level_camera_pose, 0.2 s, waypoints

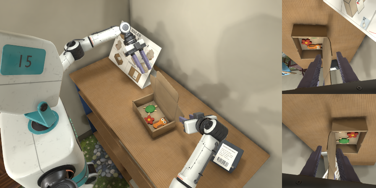R 210 775 529, -17 71 68, -97 -1 -24, 40. L 27 775 871, 47 71 -53, 75 1 66, 41. Base. Camera 979, 0 75 66, 100 0 0
R553694382483571568403499476040 L507694468547571447575501566041 B500500500

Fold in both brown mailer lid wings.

R550704392483571568403499477034 L514704460547571447575501567034
